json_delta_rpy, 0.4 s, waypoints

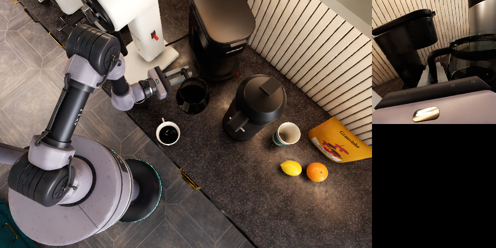R 582 41 158, 95 -28 -16, -29 -95 -6, 16. Camera 262 -277 1083, 18 18 -97, 71 -70 0

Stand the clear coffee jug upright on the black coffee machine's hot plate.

{"arm": {"position": {"x": 29.3, "y": 10.9, "z": -37.4}, "rotation": {"roll": -2.7, "pitch": 1.7, "yaw": 17.2}, "grip": 0.00}}
